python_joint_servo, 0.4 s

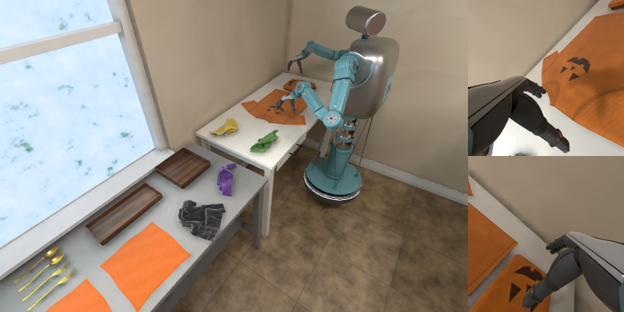R joints 53 33 -43 100 31 -86 42, 570 -201 972, 0 0 -100, 100 0 0, 96, tips 15 -12 123, 21 106 124, 4 106 125. L joints -18 42 13 143 32 -80 26, 341 327 921, 0 0 -100, -100 0 0, 96, tips 15 12 123, 21 -106 124, 4 -106 125. Torso joints 338. Base. Camera -328 1640 1759, 50 -57 -65, -77 -63 -4
right.servo_j([0.932, 0.573, -0.753, 1.754, 0.542, -1.495, 0.728])
right.gripper.move(0.096)
right.move_thumb(0.015, -0.012, 0.123)
right.move_index(0.021, 0.106, 0.124)
right.move_middle(0.004, 0.106, 0.125)
left.servo_j([-0.315, 0.735, 0.230, 2.495, 0.552, -1.391, 0.457])
left.gripper.move(0.096)
left.move_thumb(0.015, 0.012, 0.123)
left.move_index(0.021, -0.106, 0.124)
left.move_middle(0.004, -0.106, 0.125)
torso.move(0.338)
base.move(0.000, 0.000, 0.000)

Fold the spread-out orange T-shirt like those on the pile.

right.servo_j([0.929, 0.579, -0.750, 1.757, 0.545, -1.492, 0.727])
left.servo_j([-0.312, 0.734, 0.224, 2.501, 0.547, -1.397, 0.461])
base.move(-0.005, 0.091, 0.029)
